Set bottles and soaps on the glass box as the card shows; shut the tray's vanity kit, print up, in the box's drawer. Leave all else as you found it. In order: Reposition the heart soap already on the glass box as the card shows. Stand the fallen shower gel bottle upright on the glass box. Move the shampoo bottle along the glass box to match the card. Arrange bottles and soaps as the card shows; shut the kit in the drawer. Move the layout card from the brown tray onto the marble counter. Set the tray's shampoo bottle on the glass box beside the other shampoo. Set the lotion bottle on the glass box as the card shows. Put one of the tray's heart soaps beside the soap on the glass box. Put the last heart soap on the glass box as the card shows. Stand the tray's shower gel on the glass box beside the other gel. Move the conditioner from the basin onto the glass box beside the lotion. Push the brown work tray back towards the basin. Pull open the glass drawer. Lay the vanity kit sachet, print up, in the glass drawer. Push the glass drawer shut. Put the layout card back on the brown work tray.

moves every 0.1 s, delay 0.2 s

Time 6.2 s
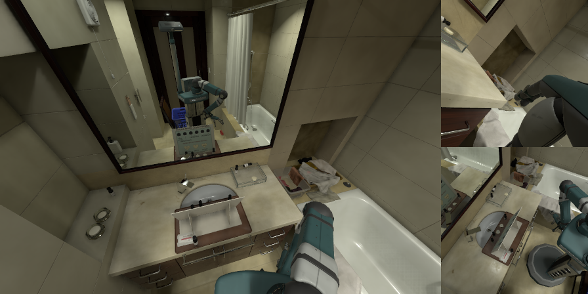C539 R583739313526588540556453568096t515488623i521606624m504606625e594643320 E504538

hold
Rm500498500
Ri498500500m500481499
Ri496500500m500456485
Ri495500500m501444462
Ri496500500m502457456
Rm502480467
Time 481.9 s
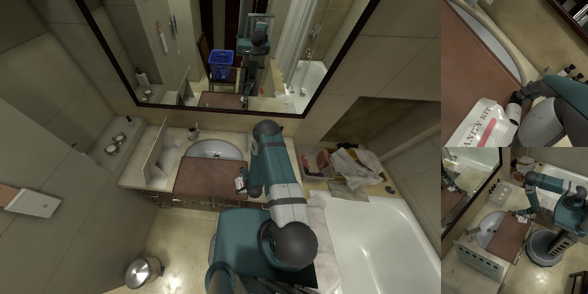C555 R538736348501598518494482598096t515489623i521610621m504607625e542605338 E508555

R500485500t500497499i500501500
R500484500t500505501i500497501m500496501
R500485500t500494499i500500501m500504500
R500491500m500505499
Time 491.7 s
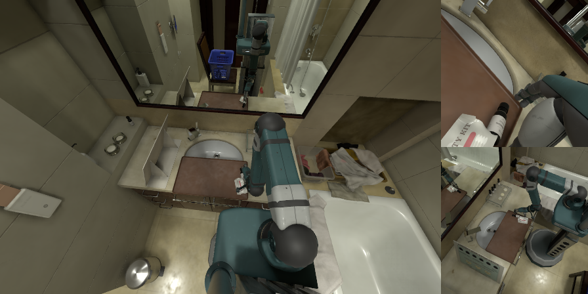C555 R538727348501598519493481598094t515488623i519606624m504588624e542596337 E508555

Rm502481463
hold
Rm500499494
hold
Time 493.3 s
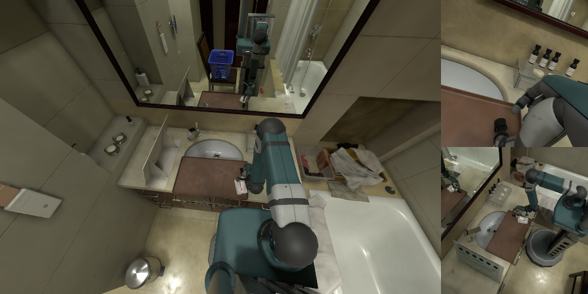C555 R538730360468589533541482589024t516520624i516575625m506544573e545604338 E508555

hold
hold
Ri500501500
hold
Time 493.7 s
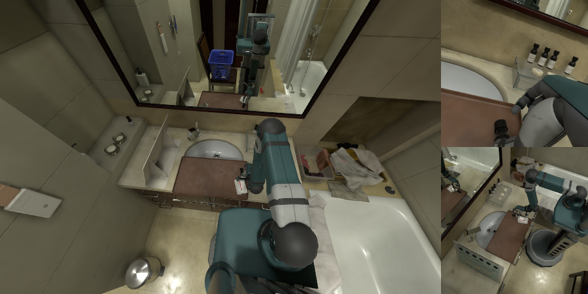C555 R538730360468589533541482589030t515516625i515578625m506544574e546604338 E508555

R500500502501502503500
R501502508502508510500
R501504512503512515500
R501506512503511515500
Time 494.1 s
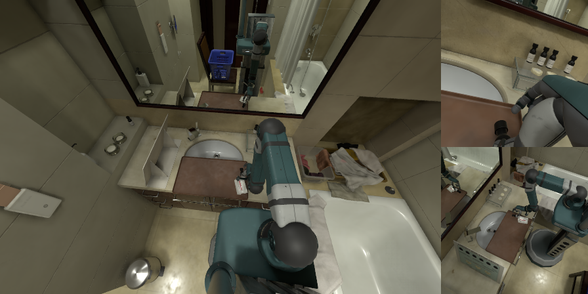C555 R538730362465587536546483587030t515515625i515578625m506544574e546605339 E508555

R501509509502508511500
R501513504
R501516502501502502500
R501516500
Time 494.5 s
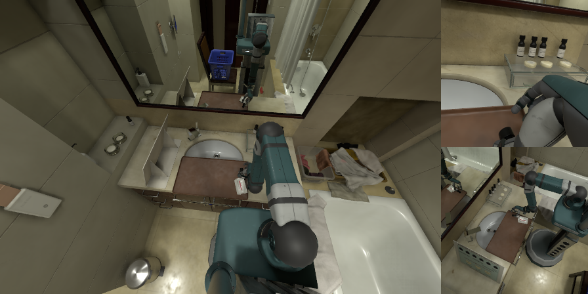C555 R538733366456579543559489580030t515515625i515578625m506544574e546611339 E508555

R500513500500500500500
R500507500
hold
hold
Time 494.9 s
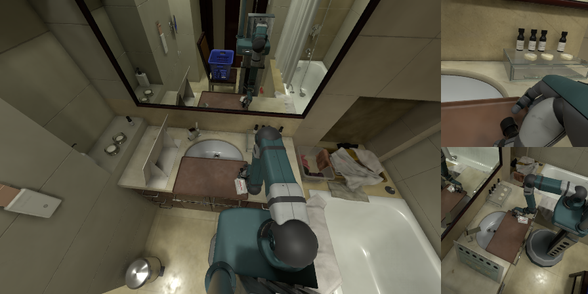C555 R538739366456579543559489580030t515515625i515578625m506544574e546617339 E508555

hold
hold
hold
R500499500
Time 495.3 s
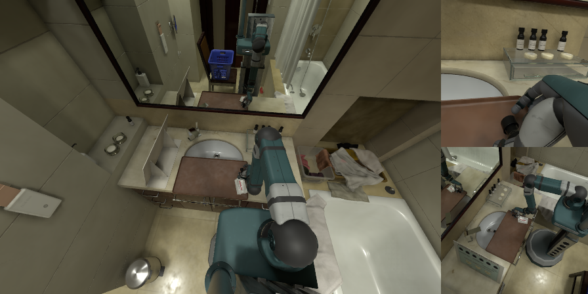C555 R538739366456579543559489580030t515515625i515578625m506544574e546617339 E508555

hold
hold
hold
hold
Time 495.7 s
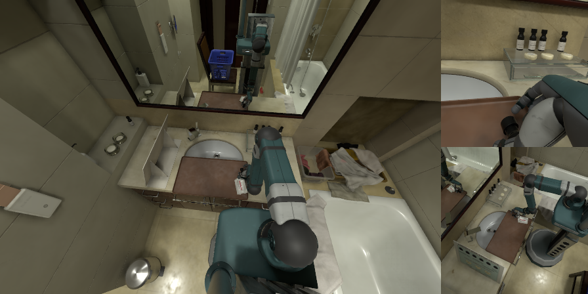C555 R538739366456579543559489580030t515515625i515578625m506544574e546616339 E508555

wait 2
R501500499t500499500i500501500
R501500494501502502500t500497500i500503500
R500500488502503504500
R498501486503503505500
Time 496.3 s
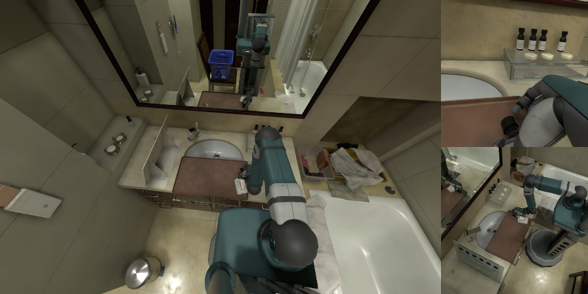C555 R538739365456578543559489580031t515515625i515579625m506544574e547617339 E508555

R495501487503502506500
R491501491503501505500
R488501496503499505500
R486501498503499504500
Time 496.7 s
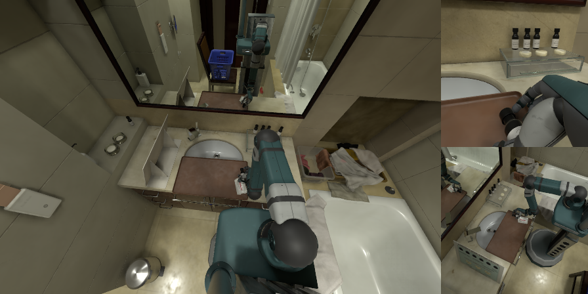C555 R536739360452573548563491577034t515513625i515581625m506544574e545621339 E508555

R486501497503498503500
R486502496502497503500i500499500
R486502495501497502500
R487503495501497502500i500497500m500500502
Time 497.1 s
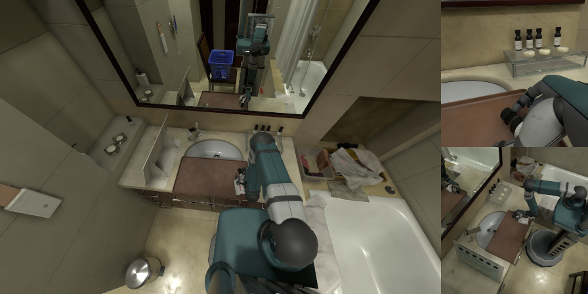C555 R531738359447568550562491578035t515513625i515583625m506544573e540624339 E508555

R487504495500497502500
R487505494500497502500i500495500
R488505494m500499503
R492505496499498501500i499493501
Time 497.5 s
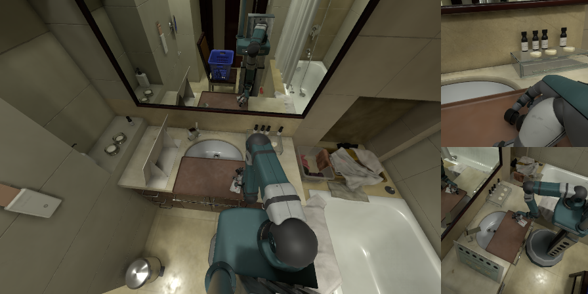C555 R526738358444566550559490580036t515512625i516584625m506544573e537626338 E508555

Ri499492501
Ri499490500
Ri499489500
Ri499488500m500501500
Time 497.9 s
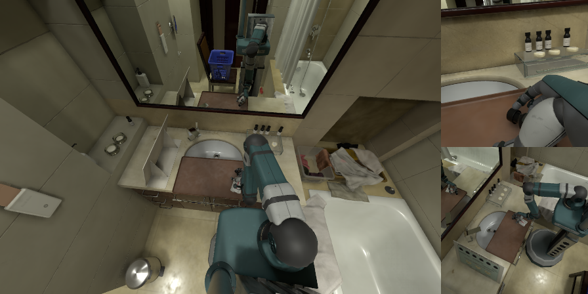C555 R524737357443565550558489581037t515512625i516586626m506543575e536626338 E508555

R495506499i498488500
Ri498487499
R495504499i498487499
R494500499i498487499m501501500
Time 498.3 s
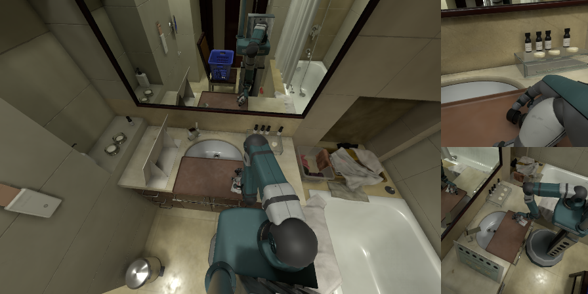C555 R524737357443565550558489581036t515512625i516585626m506543575e536626338 E508555

R494494498i498488499
R496486498497499500500i499488499m500500499
R500481498495498497500
R504480500491497492500i501504501
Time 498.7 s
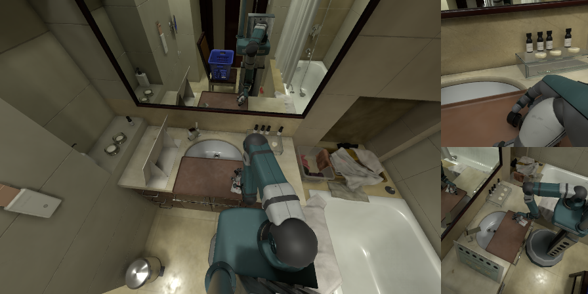C555 R523735356442566548557490581032t515512625i514575625m507544575e535622338 E508555

R506483500488496490500i501509501
R507485499487496490500
R506487499489496491500i500505500
R505490499492496493500
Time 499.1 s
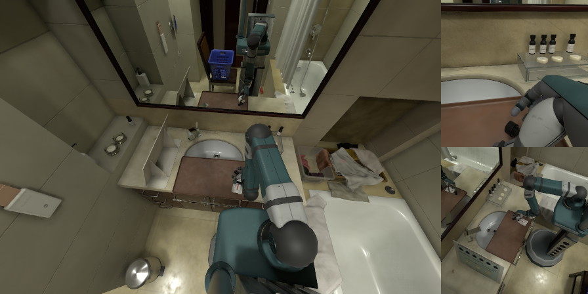C555 R525728355449578537553495585033t515512625i515577626m506544574e537604338 E508555

R503494499495498496500i500501500
Ri500501500
hold
hold
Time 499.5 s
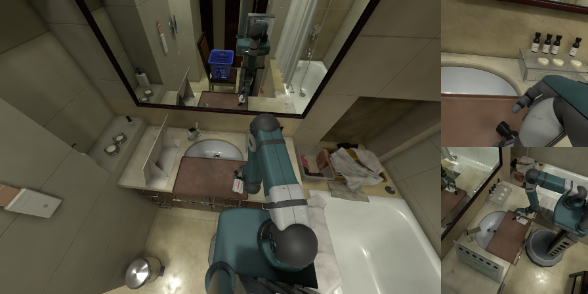C555 R528725354454585526549500587034t515512625i515580626m506544574e538596337 E508555

hold
hold
R499501500
hold
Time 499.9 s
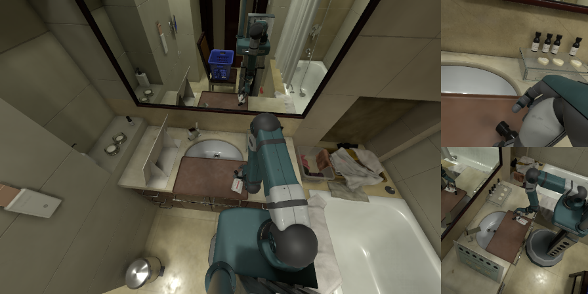C555 R528725354454585526549500587035t515512625i515581625m506544574e538596337 E508555

hold
hold
hold
hold
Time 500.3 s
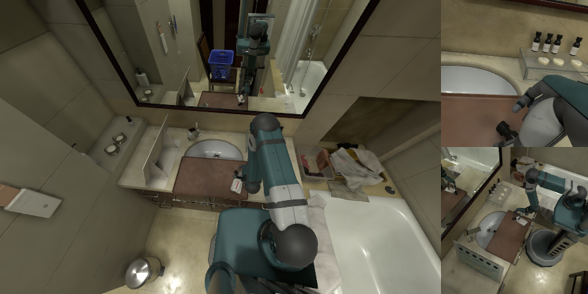C555 R527725354454585526549500587035t515512625i515581625m506544574e538597337 E508555

hold
hold
hold
hold
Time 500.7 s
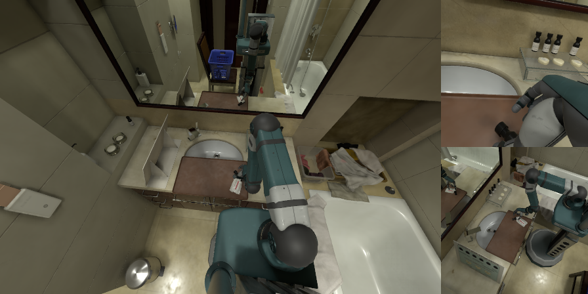C555 R527725354454585526549500587035t515512625i515581625m506544574e538597337 E508555

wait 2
R501503503501502502500t500505500i500495500
R502506506503504504500
R503512508505506507500i500495500
R502517509506508509500t500504500i500496500
R501519509505506508500t500508499i501491499m500500499
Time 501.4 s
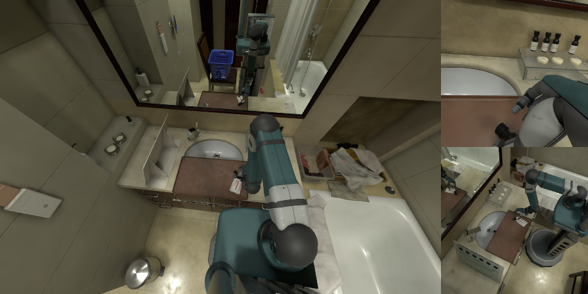C555 R528726356452582530553500585029t515516625i515577626m506544574e538602338 E508555

R500517507503504505500t500503500i500498500m500500501
R499514504m500500501
R498513503501500501500m500500501
R497512503
